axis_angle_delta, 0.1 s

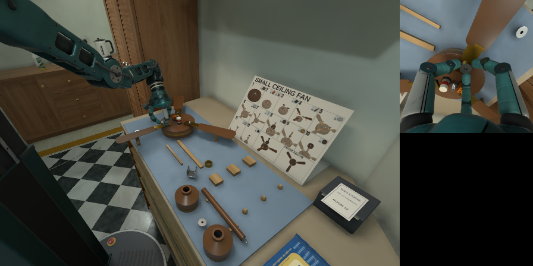R 299 404 89, -1 0 -100, -45 89 1, 26, tips 0 -22 151, 19 11 151, -18 10 151. Base. Camera 441 -378 566, 3 81 -58, 100 -6 -2

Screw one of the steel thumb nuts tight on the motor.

position: 0.0 -0.1 0.0; rotation: 0.02 -0.03 1.00 25.9; gripper: 2.8; thumb: 0.0 0.0 0.0; index: 0.1 0.1 0.1; middle: -0.2 0.1 0.0
base: 0.0 0.0 0.0
